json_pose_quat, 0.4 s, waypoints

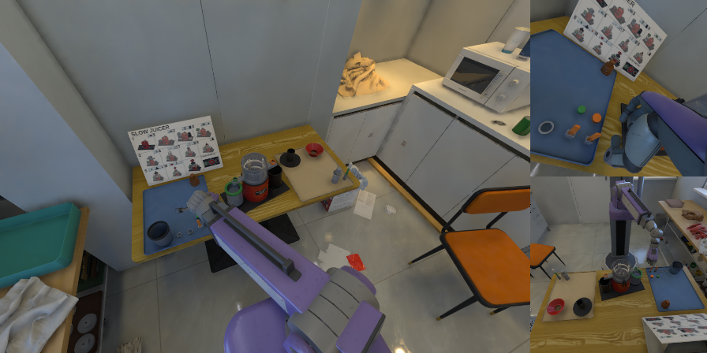R 600 198 851, -5 1 -100, 97 -23 -5, 10, tips 17 27 104, 18 68 105, 6 36 86, -9 31 78, -18 32 71. Base. Head -20 49. Camera 29 145 1672, 62 -23 -75, -35 -94 0
{"arm": {"position": [0.600, 0.198, 0.851], "rotation": [0.019, -0.785, -0.619, 0.020], "gripper": 0.010, "thumb": [0.017, 0.027, 0.104], "index": [0.018, 0.068, 0.105], "middle": [0.006, 0.036, 0.086], "ring": [-0.009, 0.031, 0.078], "little": [-0.018, 0.032, 0.071]}, "base": [0.000, 0.000, 0.000], "head": [-0.353, 0.852]}

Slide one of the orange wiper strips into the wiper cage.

{"arm": {"position": [0.598, 0.207, 0.789], "rotation": [0.025, -0.776, -0.630, 0.020], "gripper": 0.011, "thumb": [0.017, 0.027, 0.105], "index": [0.017, 0.068, 0.105], "middle": [0.006, 0.036, 0.087], "ring": [-0.009, 0.032, 0.078]}}
